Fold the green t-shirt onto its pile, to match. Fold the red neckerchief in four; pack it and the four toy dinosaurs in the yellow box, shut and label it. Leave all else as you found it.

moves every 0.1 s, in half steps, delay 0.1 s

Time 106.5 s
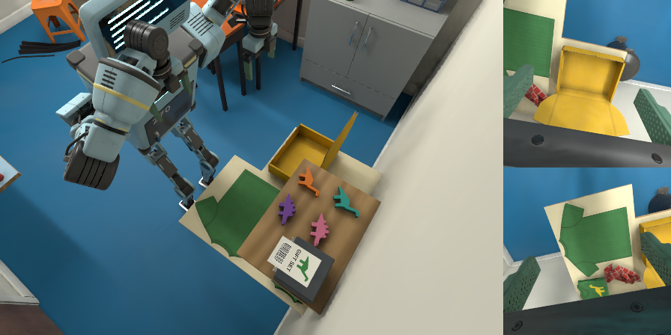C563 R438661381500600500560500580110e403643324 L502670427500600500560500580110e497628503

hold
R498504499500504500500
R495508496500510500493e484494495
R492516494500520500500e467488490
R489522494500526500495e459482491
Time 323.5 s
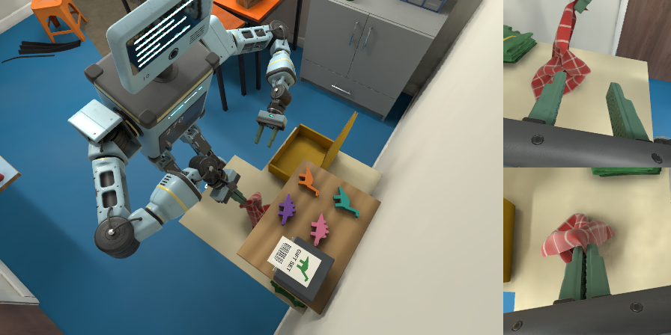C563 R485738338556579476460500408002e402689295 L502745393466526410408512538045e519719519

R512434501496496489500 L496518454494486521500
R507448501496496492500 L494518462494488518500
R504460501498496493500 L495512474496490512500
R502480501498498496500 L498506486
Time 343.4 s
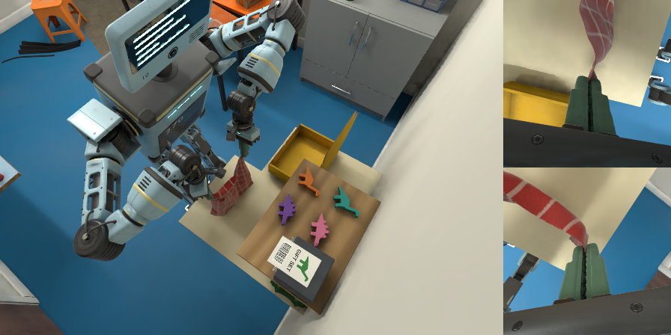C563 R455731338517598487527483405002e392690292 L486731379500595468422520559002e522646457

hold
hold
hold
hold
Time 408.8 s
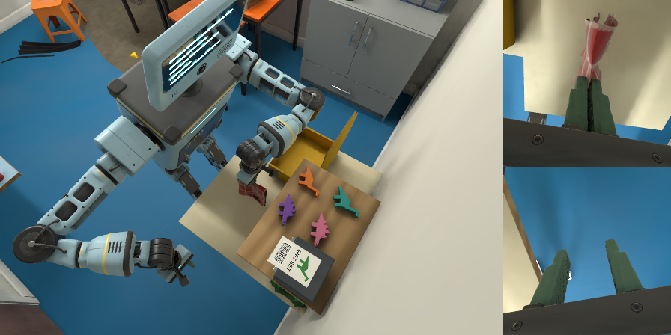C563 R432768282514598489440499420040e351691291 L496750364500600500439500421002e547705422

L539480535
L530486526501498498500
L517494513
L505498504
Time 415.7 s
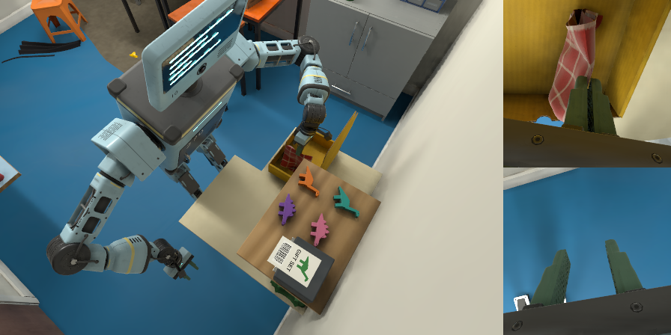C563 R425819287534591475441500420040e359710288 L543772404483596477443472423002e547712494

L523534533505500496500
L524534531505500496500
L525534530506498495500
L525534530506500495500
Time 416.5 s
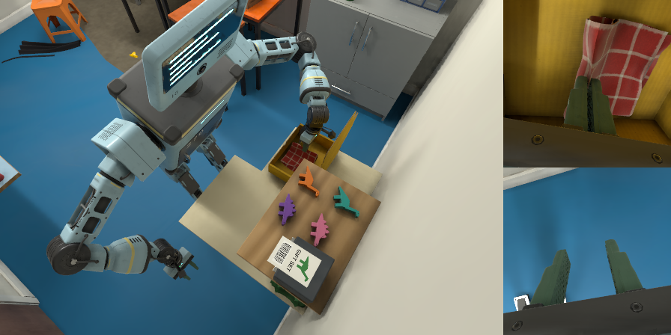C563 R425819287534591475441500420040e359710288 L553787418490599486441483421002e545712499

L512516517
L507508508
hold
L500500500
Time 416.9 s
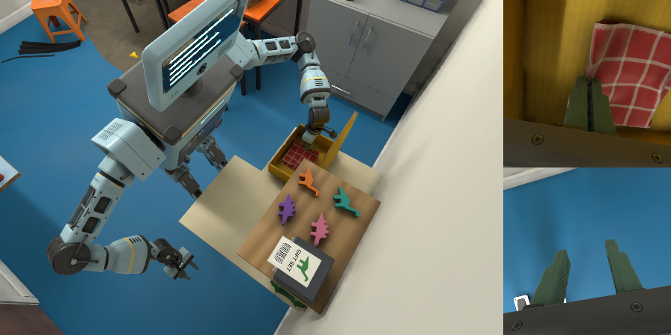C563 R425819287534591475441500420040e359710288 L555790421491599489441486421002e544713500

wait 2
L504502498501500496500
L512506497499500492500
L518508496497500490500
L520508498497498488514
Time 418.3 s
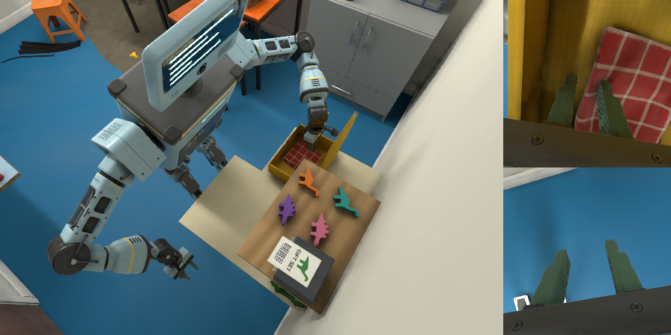C563 R425819287534591475441500420040e359710288 L562792424505599489440494420023e544712502

L506484512501500496500
L496466505495500496503
L490446503492500497500
L487432500491502495506
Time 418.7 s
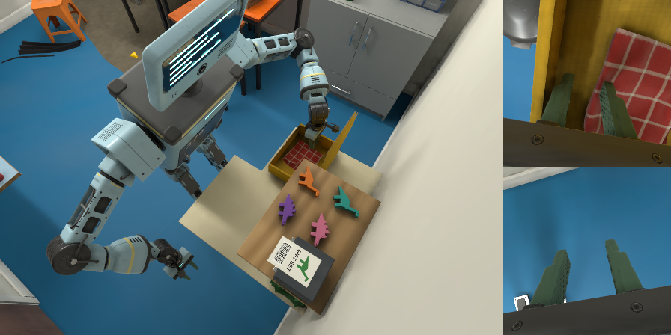C563 R425819287534591475441500419040e359710288 L563787426508599488440495420030e542708506

L484430495486502492500
L481432488480502490506
L478430480477504490500
L472432474477504490503
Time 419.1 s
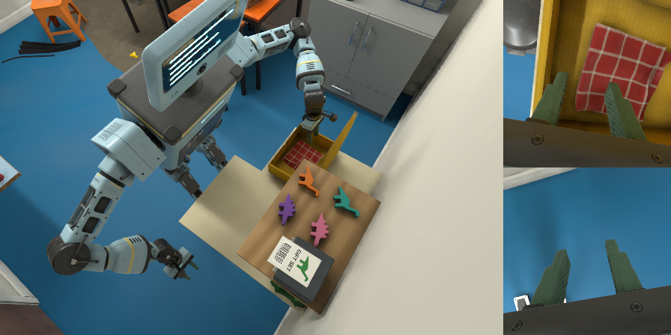C563 R425819287534591475441500419040e359710288 L559771424514596476438489422042e538702513

L475444473483502492500
L482460478489502494500
L491478488492502497500
hold
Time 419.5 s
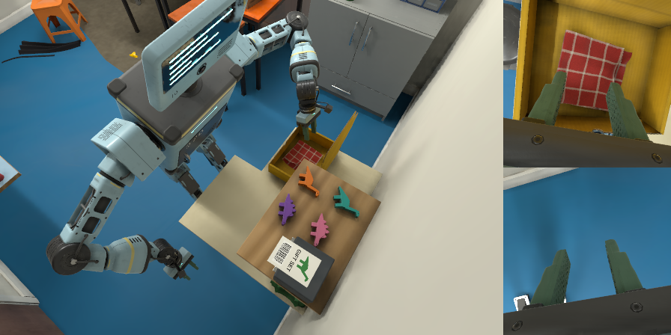C563 R425819287534591475441500420040e359710288 L554760419519592465436484425045e537700515

hold
L498500499
L498498499500500500504
L496488495501506498500
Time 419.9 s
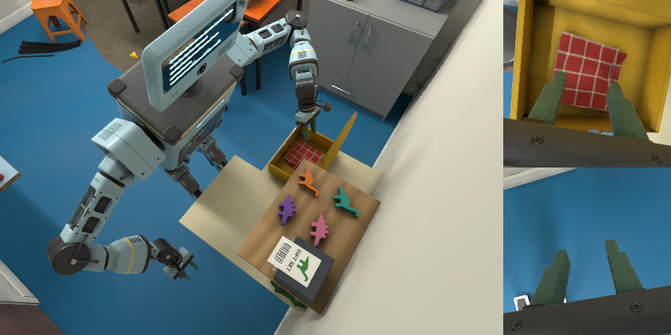C563 R425819287534591475441500420040e359710288 L554760419519591464436484425047e537699515

L493476489501512496500
L489460481501520493500
L487448477500526490500
L485440473500528490500
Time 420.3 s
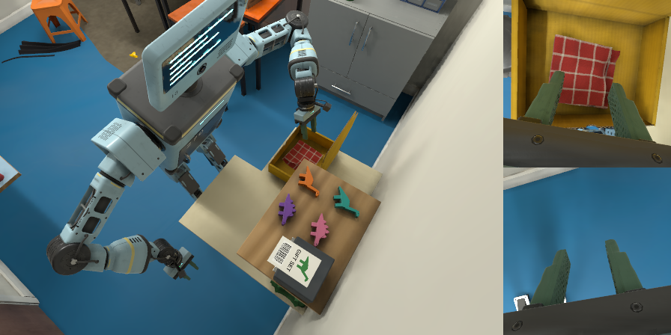C563 R425819287534591475441500420040e359710288 L552753416519591462427487433049e538699513

L485440471500530490503
L485438468500530490500e520492475
L483436467500528490500e523488470
L481436465500528490500
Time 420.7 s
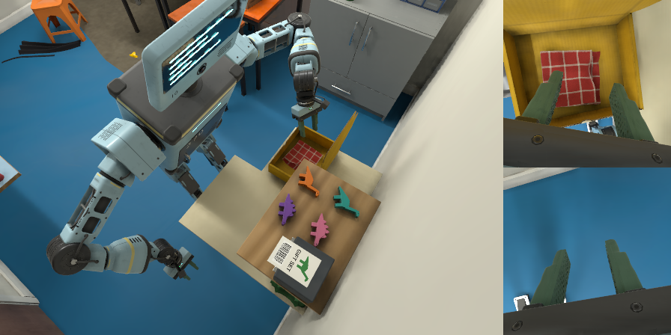C563 R425819287534591475441500420040e359710288 L549739409517589458413493451052e542697508

L481436465500528490505
L483430464495526491500
L481428460488522493500
L479420456481518492500
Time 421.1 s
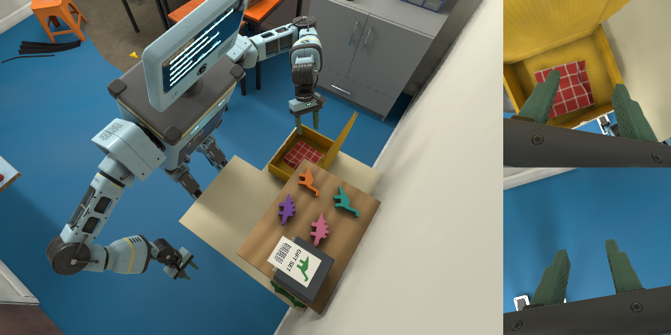C563 R425819287534591475441500420040e359710288 L545724401514587453405499469057e547695501

L478414453476518494505
L477414452474518495500
L476416449474516495503e513482470
L477424444475516496500e516486467
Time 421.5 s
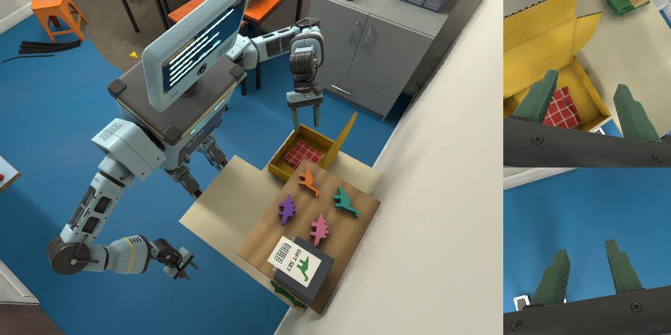C563 R425819287534591475441500420040e359710288 L539703389510575434401499484065e550692494

L480434441474514495503e514490463
L486446436472508496500
L497452429470504497503
L505456418468502498500
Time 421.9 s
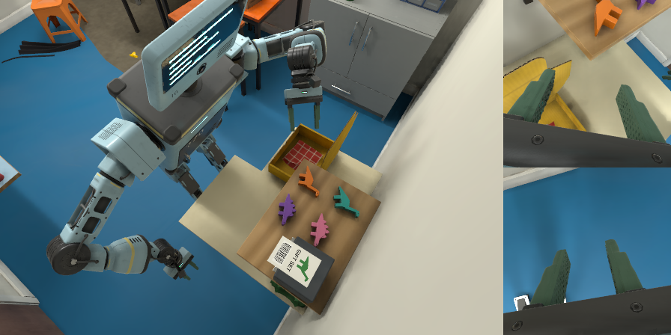C563 R425819287534591475441500419040e359710288 L536692377508562422400500490071e554691485

L513462414468500498500
L514474427474498498500
L510484447481500498500
L506492472490500500500
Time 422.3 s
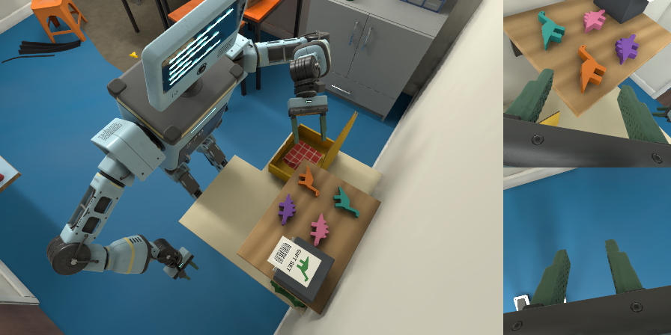C563 R425819287534591475441500420040e359710288 L539685360508545411400500491071e556695474

L503498492497500500504
L500500500
L500500500500500500497
hold
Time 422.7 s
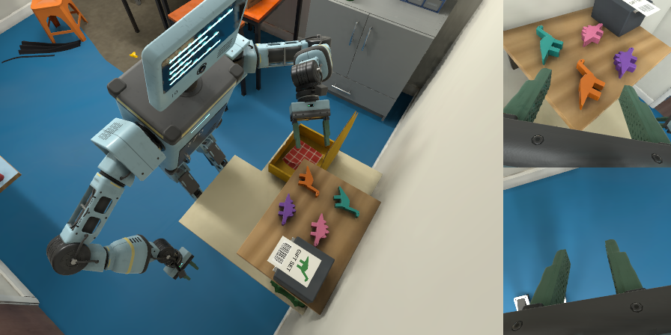C563 R425819287534591475441500420040e359710288 L539684358508543410400500491075e556695473

hold
hold
L500498500497498500500
L502492497494498501500
L505484491492498501500
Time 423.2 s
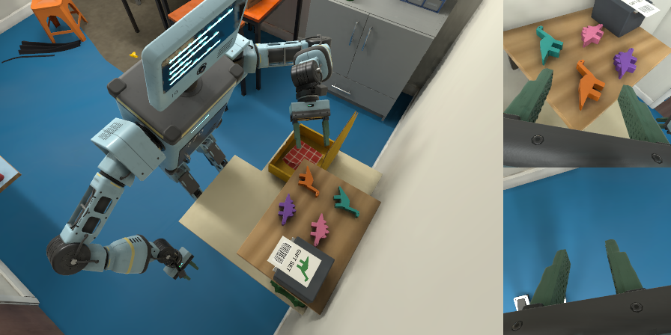C563 R425819287534591475441500420040e359710288 L539684358509541409400500490072e556695474

L507474485488496503500e501494496
L509466482481494505500e501492496
L512456479475494506500e501496496
L510448477472496506500e502498491
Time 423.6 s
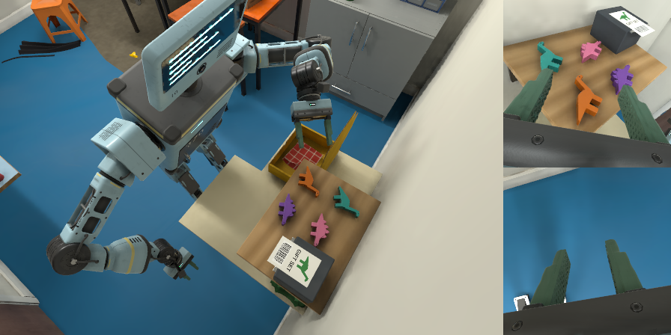C563 R425819287533591475441500419040e359710288 L541678355511531406401496487072e557694472

L508436476468496508500e501496488
L506434476465498509500e501498488
L500424480461502508500e500494490
L495422484459506507500e501496488
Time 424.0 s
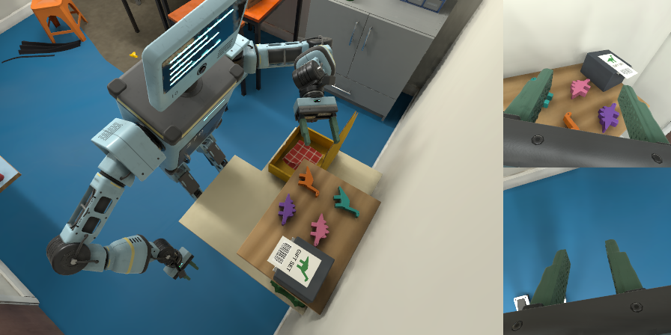C563 R425819287534591475441500420040e359710288 L543663349512508401402487487072e557693470

L487418487459510507500e503498487
L477418490461516505500e502496484
L468418495460522502500e501492483
L457428500463526502500e501494483
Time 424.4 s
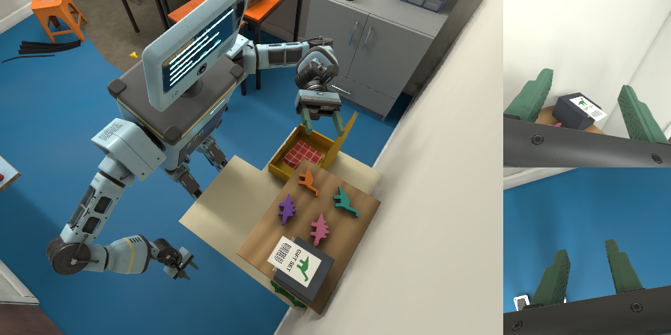C563 R425819287534591475441500420040e359710288 L538643347500475403402481505072e557691467

L446440504468532498500e501494483
L439452506475538493500e500492480
L433468508483540489500e500494480
L425484508491542485500e500492477
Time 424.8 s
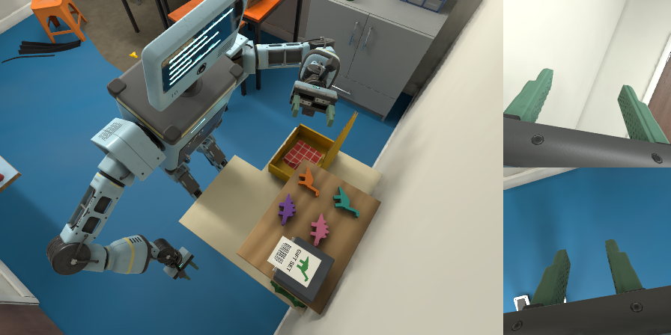C563 R425819288534591475441500419040e359710288 L527634347477459412406487530072e557690463

L425504508499544482500e500492480
L425528505510544477500e500494480
L431542504517538475500e499492479
L443556501522530472500e499492482
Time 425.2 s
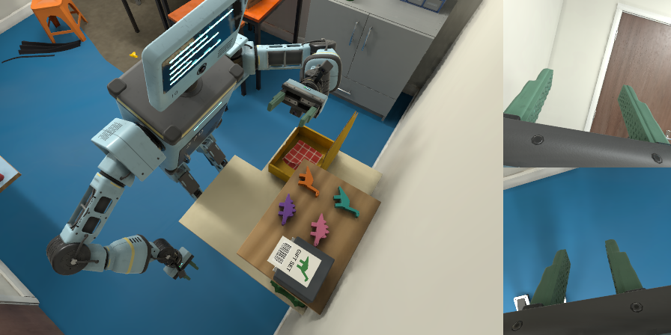C563 R425819287534591475441500420040e359710288 L509638349442470424421499561072e557688458

L457570497529524469500e499490479
L471582492536518467500e499490479
L485586491539512467500e498488480
L500590490543504468500e498490480
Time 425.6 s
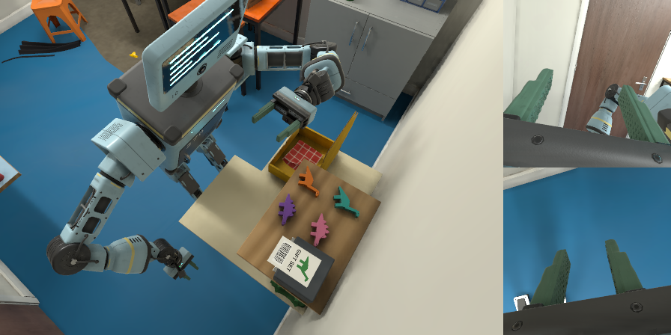C563 R425819287534591475441500420040e359710288 L502652348429499430430501571072e557686454

L516592489545496469500e498490483
L529590489545490469500e498490483
L540582491543484470500e496488482
L547576491542478472500e497490485
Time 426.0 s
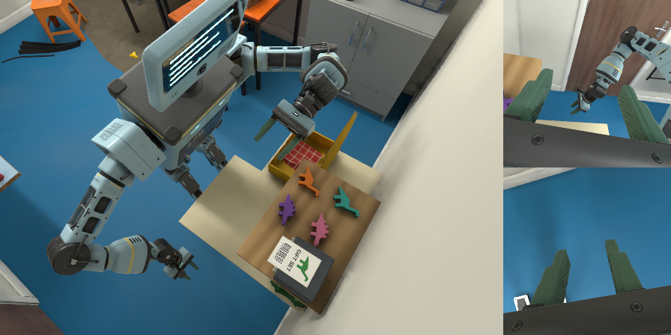C563 R425819287534591475441500420040e359710288 L507672346436538433426493567072e557685450

L555568495538474474500e497492485
L558558497536472477500e498496486
L561548499532472479500e497490485
L560540501528472481500e497490488
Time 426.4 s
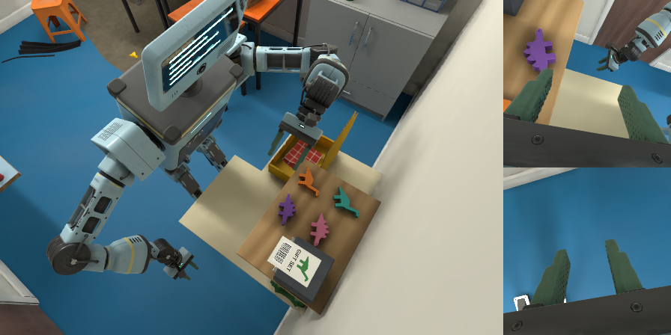C563 R425819288533591475441500419040e359710288 L519686345458566438413491549072e556683447

L556532503522470482500e497492490
L550528504519472485500e497496490
L542518505515476487500e497494490
L536514505514480488500e498494493
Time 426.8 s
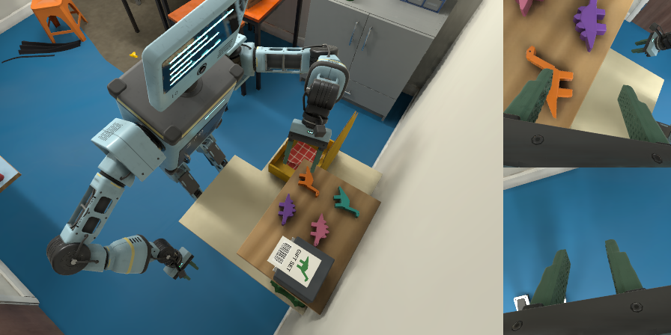C563 R425818287534591475441500420040e359710288 L531693346480580443404495528072e555682445

L529510505510484490500e499498494
L520504503505488494500e500498497
L513506503504492498500
hold
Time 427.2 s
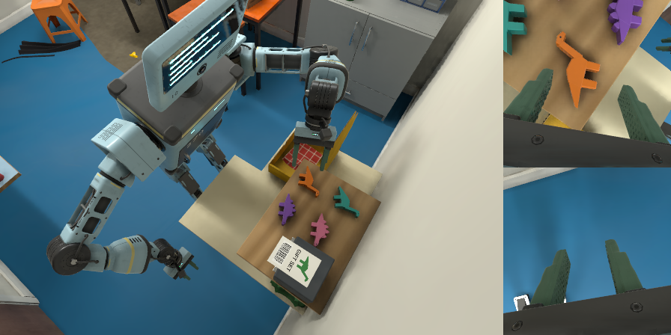C563 R425819287534591475441500420040e359710288 L537695347490584447401499517072e555682444

L500500500501500498500
L500500500
L500500500
L500502500500500500495
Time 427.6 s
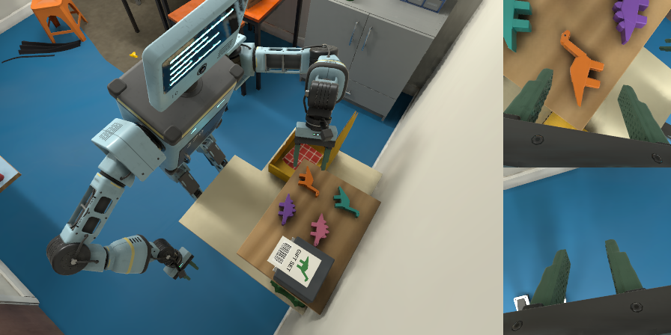C563 R425819287534591475441500420040e359710288 L537695347491585448401500517072e555681444

L499510494504500498500
L497518488510502497493
L496528482517502498500
L496536482520502498500
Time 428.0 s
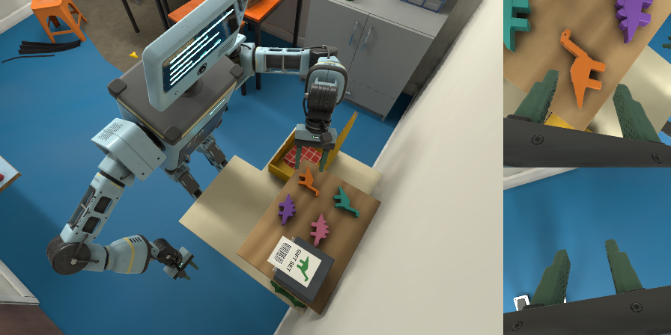C563 R425819287534591475441500420040e359710288 L537699345492589454402500518060e554681439

L497536488514502498500
L498530493
L500522497
L498516499
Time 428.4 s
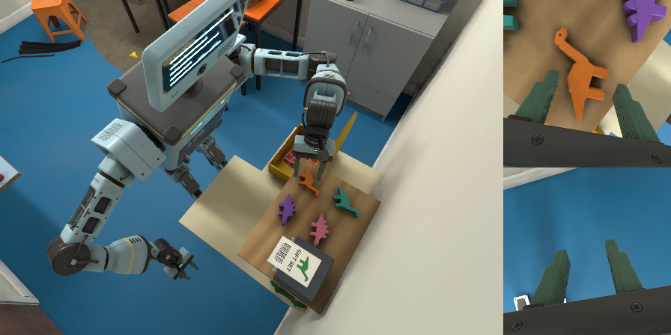C563 R425819287534591475441500420040e359710288 L536705343492591460402500518060e553682436

L500508500
hold
hold
L500500500500500500468
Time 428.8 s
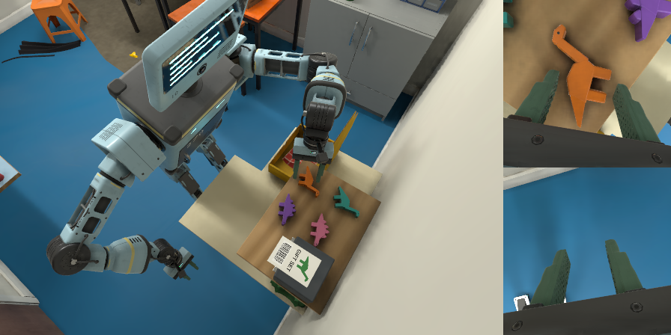C563 R425819287534591475441500420040e359710288 L536706343492591460402500518060e553683436

hold
hold
hold
hold
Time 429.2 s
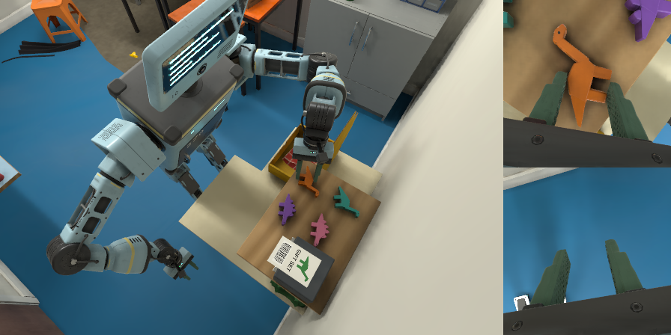C563 R425819287534591475441500420040e359710288 L536706343492591460402500518044e553683436

hold
hold
hold
L500490500
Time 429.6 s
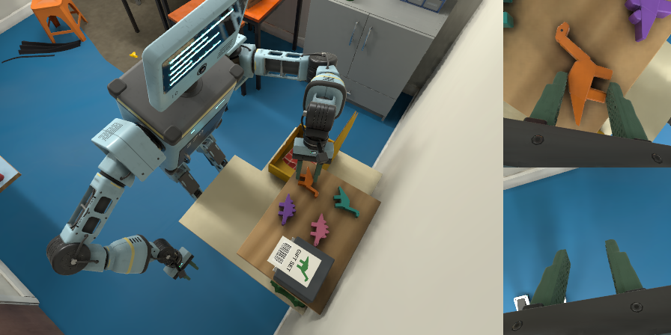C563 R425819287534591475441500420040e359710288 L536706343492591460402500518043e553683436

L500478503
L501470506
L500468513
L501472528
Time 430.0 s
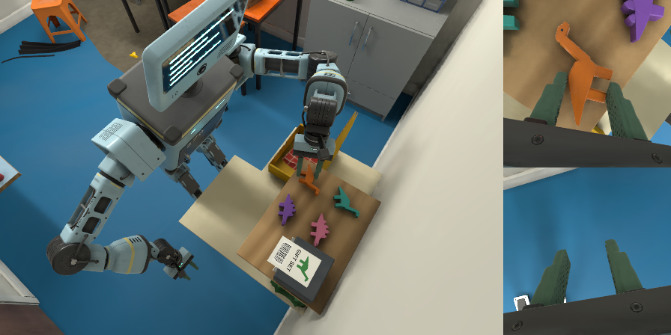C563 R425819287534591475441500420040e359710288 L536701344492591460402500518043e553680436

L504478546
L506484571
L505488588
L506494593
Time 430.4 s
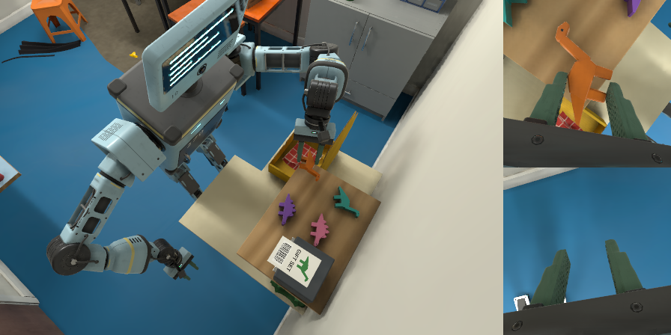C563 R425819287534591475441500419040e359710288 L537696361492591459402500518043e556680449

L507502589
L508520585
L507540582
L509558580
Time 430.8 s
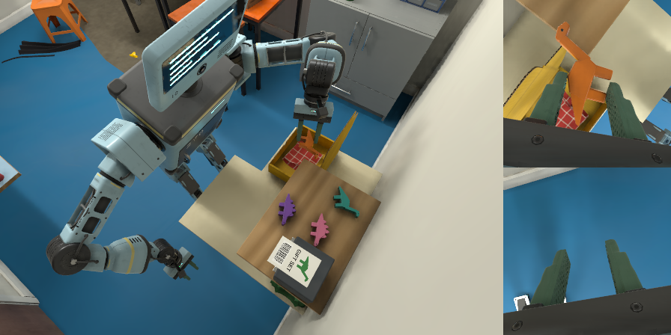C563 R425819287534591475441500419040e359710288 L539702379492591459402500518043e557685467

L511568574501500498500e487530591
L518574562
L525574552
L528580545504500501500
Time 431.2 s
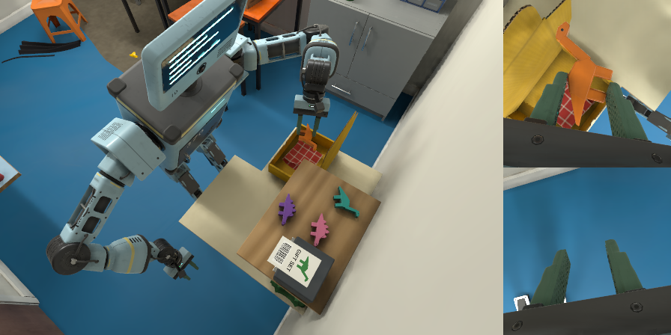C563 R425819287534591475441500419040e359710288 L542716391493591460402500518043e553692486

L529582540
L530588536503500500500
L529590535503500500500
L527592531504500498500
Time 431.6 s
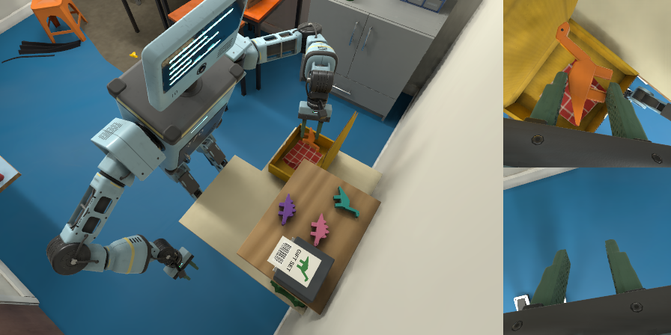C563 R425819287534591475441500419040e359710288 L548736400492592463402500519043e549698496

L526592528
L523588526
L522584524503498500500e488512519
L521582522
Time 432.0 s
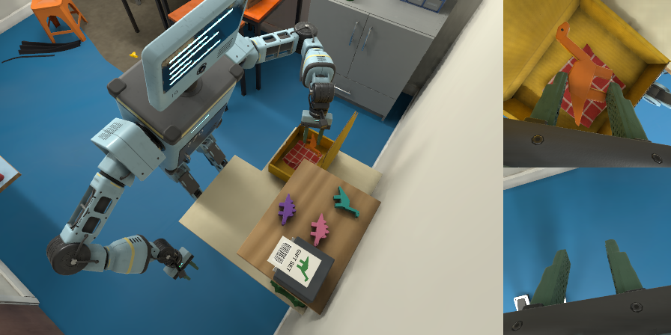C563 R425819287534591475441500419040e359710288 L553755406493593465402500518043e546703502

L521580519500500500500
L519578518
L521574516
L520574513
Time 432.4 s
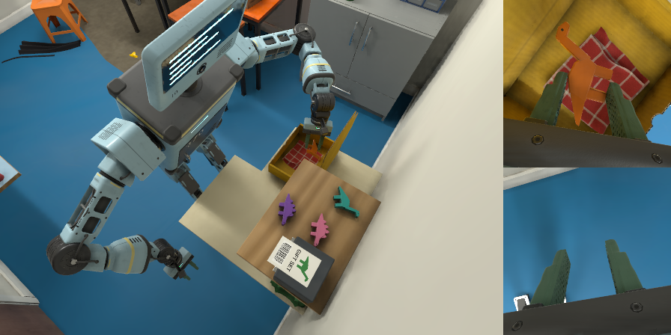C563 R425819287534591475441500420040e359710288 L558773410493593465402500519043e544707503

L517572511
L514556508
L511540506
L506520502
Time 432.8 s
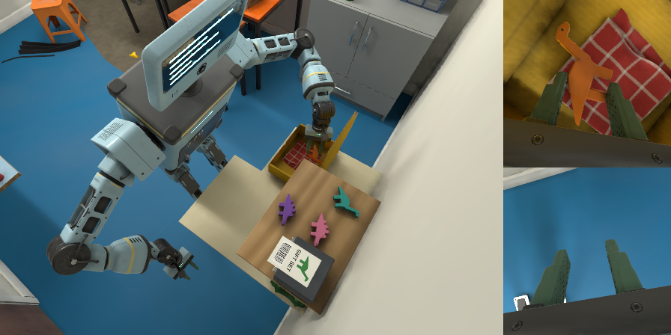C563 R425819287534591475441500420040e359710288 L561785412493593465402500519043e544711502

L500506500
hold
hold
L500504500
L500510500
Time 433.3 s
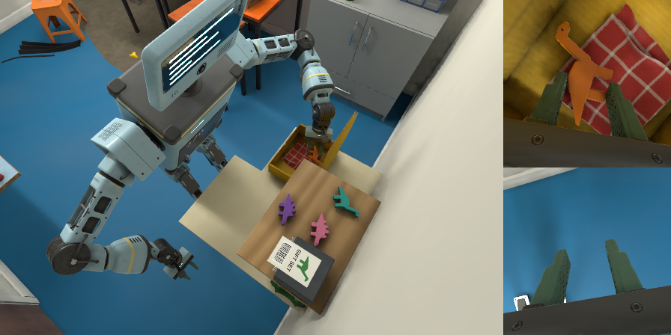C563 R425819287534591475441500420040e359710288 L561787412493593465402500519043e543711502

L500516500
L500520500
L500520500
L500514500500500500514
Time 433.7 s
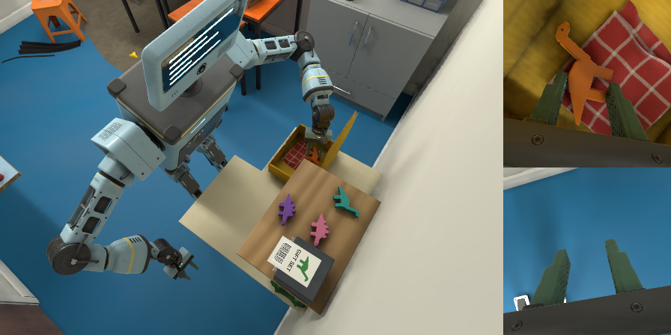C563 R425819287534591475441500420040e359710288 L561790412493593465402500519043e543713501

L501506498500500500511
hold
L500500500
hold
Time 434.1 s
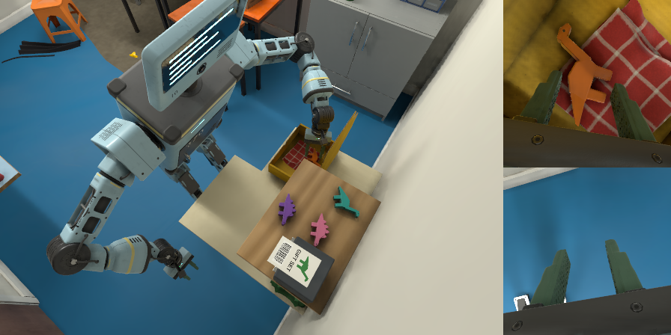C563 R425819287534591475441500420040e359710288 L561791412493593465402500519054e544714501

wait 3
L500492503
L501482506
L499468504e501478511
L496454505
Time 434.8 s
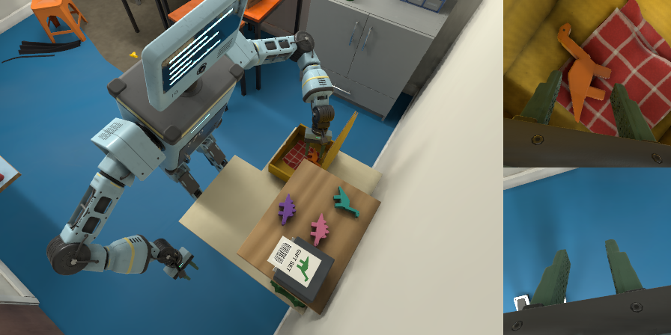C563 R425819287534591475441500420040e359710288 L561789413493593465402500519054e544711502

L493444502
L491434498500500500505
L483424492
L477414484
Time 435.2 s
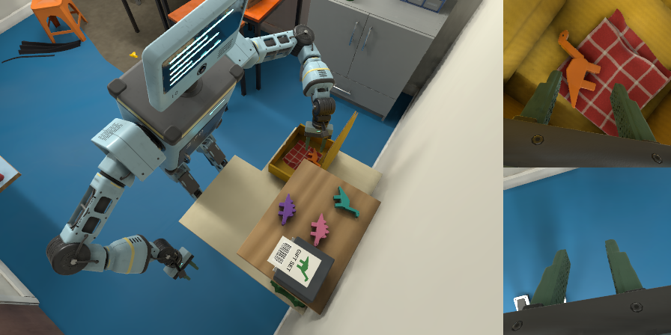C563 R425819287534591475441500420040e359710288 L559776413493593465402500519059e543706505

L469410478
L467406474
L469406471
L471408470
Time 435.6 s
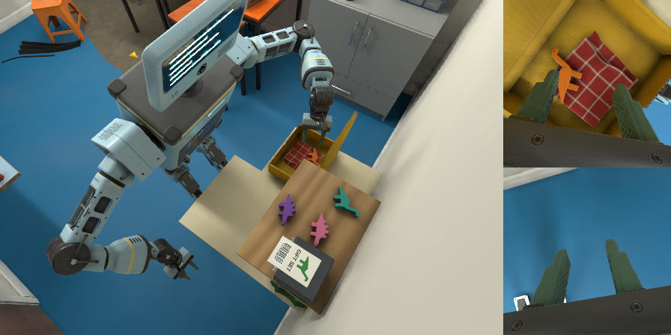C563 R425819287534591475441500420040e359710288 L553755408494593465402500518059e545702503

L472410471e519476472
L472410468497500500500e520472465
L473410466
L471410465499502502504
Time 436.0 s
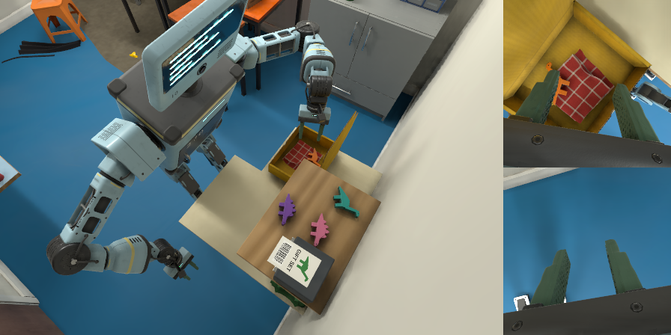C563 R425819287534591475441500420040e359710288 L547735400494593463402500518059e550697495

L470410464499502502500
L469414461497500500500
L468420460496500502500
L466426456496500502500
